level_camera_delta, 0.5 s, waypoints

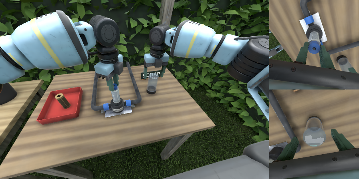R 107 328 454, 1 100 0, 99 -1 15, 85. L -89 283 317, -1 100 -1, 38 1 92, 28. Base. Camera 453, 0 69 72, 100 0 0

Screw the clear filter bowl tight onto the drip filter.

R501540500500500500460 L500500502500582499472 B500500500
